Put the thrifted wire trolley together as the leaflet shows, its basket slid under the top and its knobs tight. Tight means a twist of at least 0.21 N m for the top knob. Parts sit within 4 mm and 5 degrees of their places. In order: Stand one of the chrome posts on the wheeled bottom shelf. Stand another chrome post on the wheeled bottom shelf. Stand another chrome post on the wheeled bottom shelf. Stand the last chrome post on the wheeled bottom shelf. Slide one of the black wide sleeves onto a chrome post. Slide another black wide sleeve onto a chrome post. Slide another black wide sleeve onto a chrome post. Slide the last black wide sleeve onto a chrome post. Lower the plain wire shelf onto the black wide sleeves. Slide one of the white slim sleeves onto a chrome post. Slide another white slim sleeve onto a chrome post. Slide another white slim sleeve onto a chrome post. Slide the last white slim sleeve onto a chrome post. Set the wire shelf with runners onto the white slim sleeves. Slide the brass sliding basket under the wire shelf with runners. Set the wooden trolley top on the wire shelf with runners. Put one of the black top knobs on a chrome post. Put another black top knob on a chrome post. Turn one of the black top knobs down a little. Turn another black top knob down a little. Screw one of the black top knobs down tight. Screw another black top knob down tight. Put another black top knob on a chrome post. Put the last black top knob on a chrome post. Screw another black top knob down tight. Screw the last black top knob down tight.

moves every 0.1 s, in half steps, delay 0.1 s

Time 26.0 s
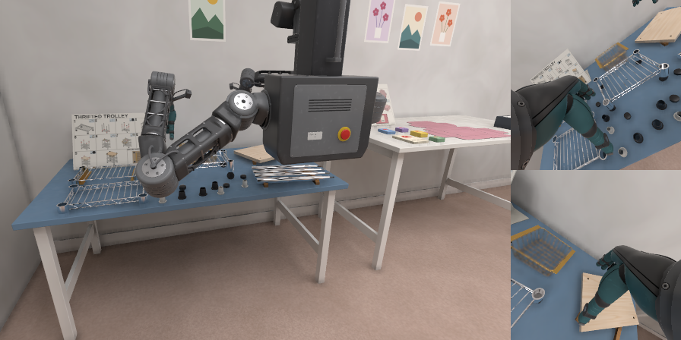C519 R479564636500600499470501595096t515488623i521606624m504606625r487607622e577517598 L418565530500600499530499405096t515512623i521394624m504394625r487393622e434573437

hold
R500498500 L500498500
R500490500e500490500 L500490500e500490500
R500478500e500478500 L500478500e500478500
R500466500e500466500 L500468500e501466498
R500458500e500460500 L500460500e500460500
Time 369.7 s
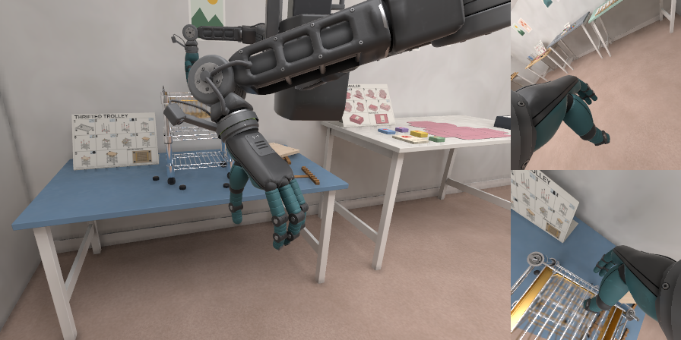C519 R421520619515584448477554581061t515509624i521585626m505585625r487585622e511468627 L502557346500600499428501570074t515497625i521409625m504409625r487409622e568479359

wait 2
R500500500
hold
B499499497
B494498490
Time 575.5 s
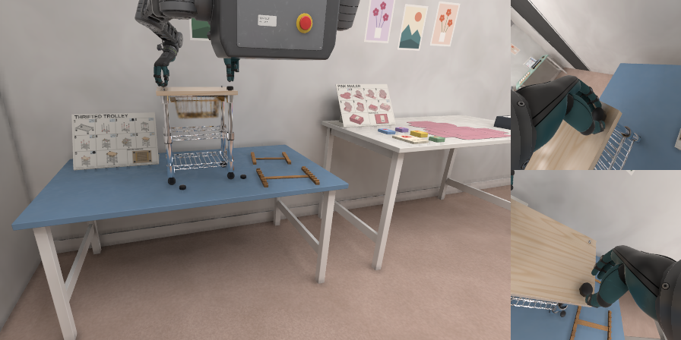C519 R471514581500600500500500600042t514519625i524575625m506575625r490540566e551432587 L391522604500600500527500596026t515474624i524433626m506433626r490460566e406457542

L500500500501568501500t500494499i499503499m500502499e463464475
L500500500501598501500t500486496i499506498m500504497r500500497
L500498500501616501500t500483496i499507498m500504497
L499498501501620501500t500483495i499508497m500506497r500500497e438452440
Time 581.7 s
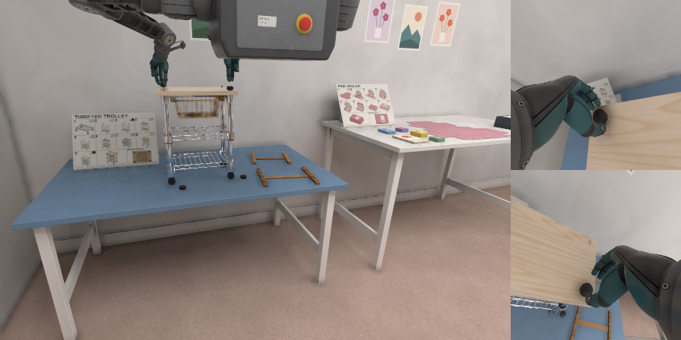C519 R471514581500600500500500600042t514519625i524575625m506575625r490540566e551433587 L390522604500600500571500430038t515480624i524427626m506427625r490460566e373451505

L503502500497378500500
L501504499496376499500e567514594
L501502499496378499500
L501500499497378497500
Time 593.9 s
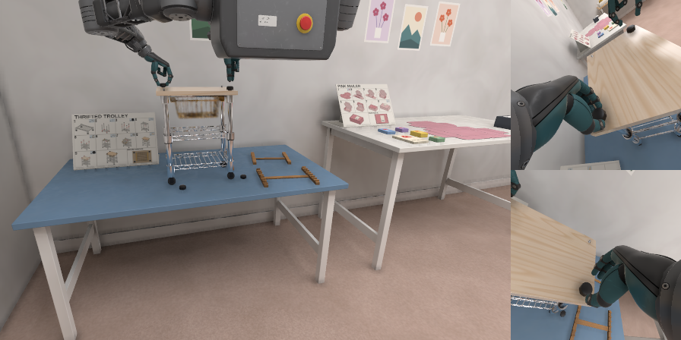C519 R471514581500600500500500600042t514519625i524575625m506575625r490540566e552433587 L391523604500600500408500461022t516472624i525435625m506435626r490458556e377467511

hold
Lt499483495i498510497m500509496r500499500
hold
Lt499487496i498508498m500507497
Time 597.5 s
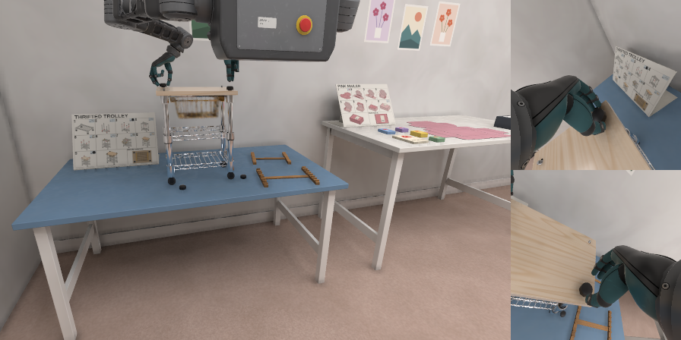C519 R471514581500600500500500600042t514519625i524575625m506575625r490540566e552433587 L391523604500600500598500519029t516476624i524432625m506431626r490460566e385460525

Lt500501500i500505500m500506500
Lt500501500i500506500m500501499
L500500500500502500500t501488497i499504498m500505497r500500499
L500500500500506500500t502476493i498507497m500508496r500500497
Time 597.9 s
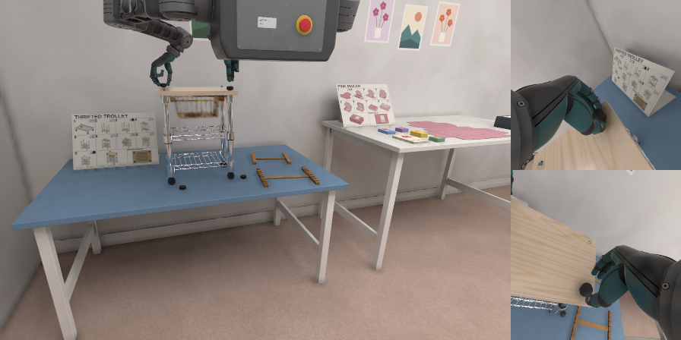C519 R471514581500600500500500600042t514519625i524575625m506575625r490540566e552434587 L390522604500600500598500517026t515477625i524436626m506436626r490460566e385460524

L500500500500516500500t502472491i498509497m499511496
L500500500500530500500t501479494i499508498m499509497r500500497
L500500500500558500500i499509497r500500497
L497500500501584501500m500510496
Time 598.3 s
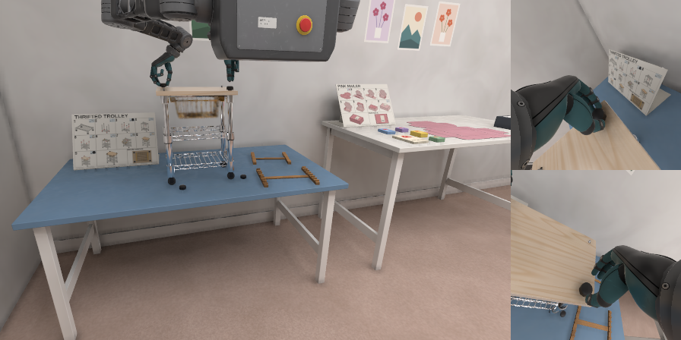C519 R471514581500600500500500600042t514519625i524575625m506575625r490540566e552434587 L391523605500600500600500507022t516472624i524435625m505435625r490460563e384459522

L497500500501598501500t500480494i498510497r500499497e451488422
L499498499501598501500t501476492i498511496m500512495r500499497
L497498500503584500500t501474491i498512496m500513495
L497498500503568500500t501473490i498513496m500513494r500499498
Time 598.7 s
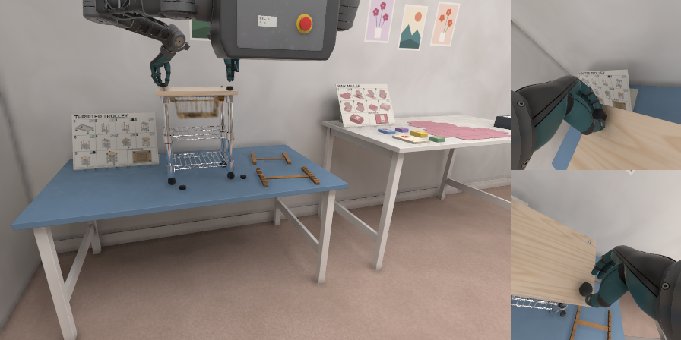C519 R471514581500600500500500600042t514519625i524575625m506575625r490540566e552433587 L391523604500600499585500448022t516472624i524436625m505436625r490459559e375458509

L499498501500558500500r500499498
L499498501500556500500e485496463
L499498501503556500500
L497496500503556500500t500473490r500499499
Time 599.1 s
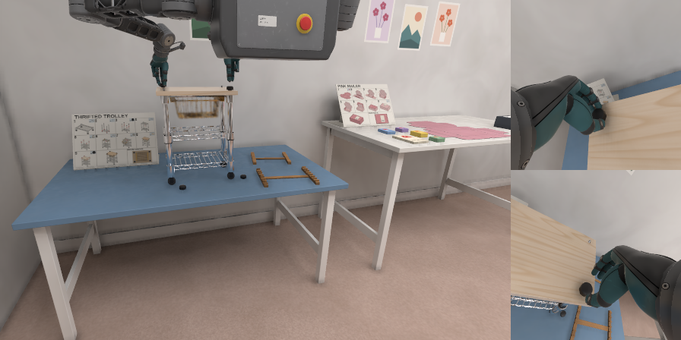C519 R471514581500600500500500600042t514519625i524575625m506575625r490540566e552433587 L391523604500600499555499417021t516472624i524436625m505436625r490458556e371458500

L499496501501556501500
L497496503500556500500
L497496503501556499500
L497496503501554499500e495496490
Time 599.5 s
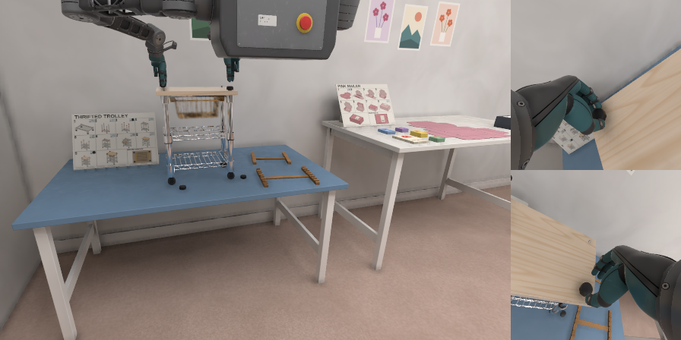C519 R471514581500600500500500600042t514519625i524575625m506575625r490540566e552433587 L391523604499600499519499402021t516472624i524435625m505436625r490457556e369458495

L497496503503554500500
L497496503501556501500
L499496501500556500500
L499496501501556499500
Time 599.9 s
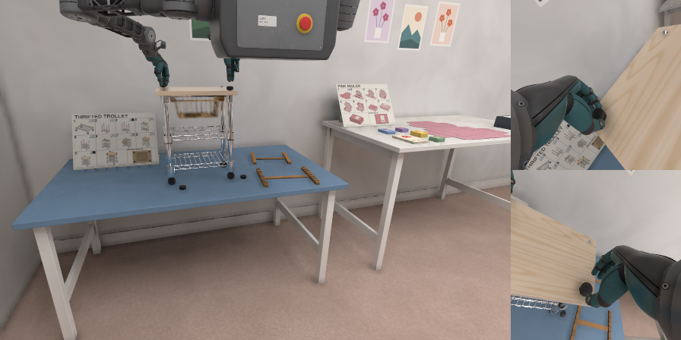C519 R471514581500600500500500600042t514519625i524575625m506575625r490540566e552433587 L391523604500600500482500402021t516472624i524435625m505436625r490457556e369458494

L499496501501556499500t499474490i498514495
L499496501501556499500
L499496501500556500500
L500496503500556500500e515510537
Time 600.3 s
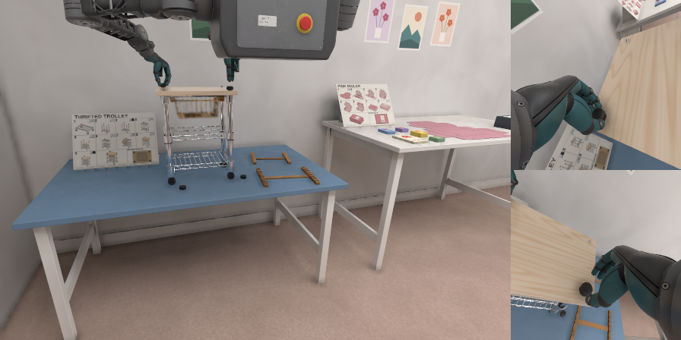C519 R471514581500600500500500600042t514519625i524575625m506575625r490540566e552433587 L391523604500600500446500416021t515472624i524436625m505435625r490457556e370462497

L500496503500556500500
L500496503500556500500
L499498501500556500500
L499498501500556500500
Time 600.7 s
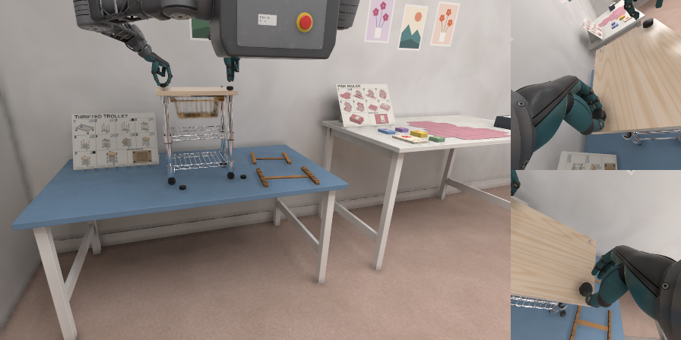C519 R471514581500600500500500600042t514519625i524575625m506575625r490540566e551433587 L391523604500600500418500442021t515472624i524436625m505435625r490457556e373464505

L499498501500554500500e530502553
L501498501500554500500
L500498500500548500500
L501498501500538500500
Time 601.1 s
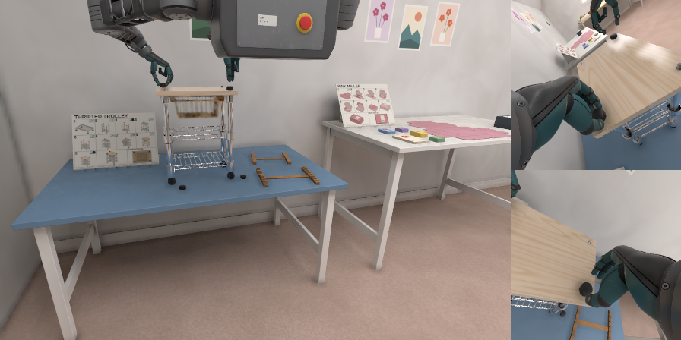C519 R471514581500600500500500600042t514519625i524575625m506575625r490540566e551433587 L391523604500600500403500476021t514472624i524436625m505435625r490457556e379465515

L500498500500522500500
hold
L500498500
hold
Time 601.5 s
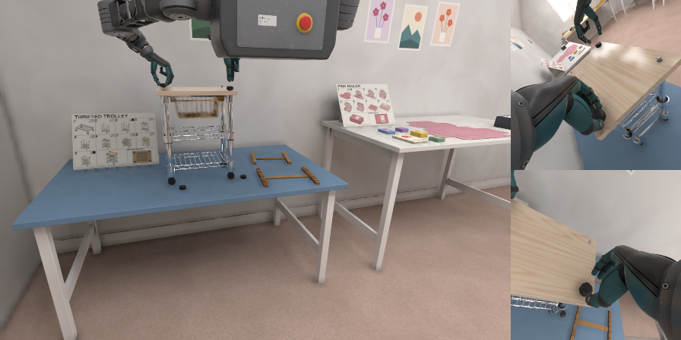C519 R471514581500600500500500600042t514519625i524575625m506575625r490540566e552433587 L391523604500600500400500494021t514472624i524436625m505435625r490457556e383466521

hold
Lt500486496i499507498m500507497
L500498500500496500500t501500500i500500501m500501500
L500498500500492500500t500502500i500498500m500498500
L499498501500480500500t500504500i500496500m500496500
L497500500499444501500t500506499i500493499m500493499r500501502e461492444
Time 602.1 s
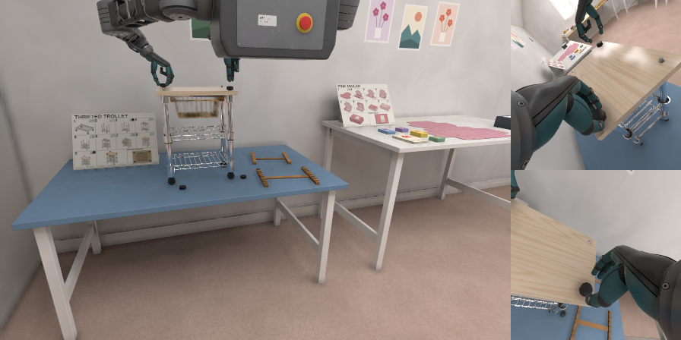C519 R471514581500600500500500600042t514519625i524575625m506575625r490540566e552433587 L391523604500600500400500492025t514474624i524435626m505434626r490457556e382466520

L497500500497408500500t501505500i500493500r500502506
L498500496499394499500t501503500i500496500m501497500r500502508
L501498499500398497500r500502506e459474410
L503500500501406499500t500499500r500501504
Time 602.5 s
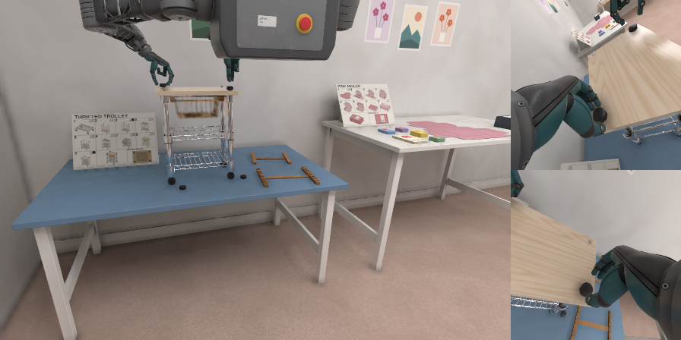C519 R471514581500600500500500600042t514519625i524575625m506575625r490540566e552433587 L390523604499600499418499443037t515480624i524427625m506427625r490459561e374464506

L500500500501416499500r500500503
L499504499500424500500e487474467
L500500500501426499500
L501498501501426499500
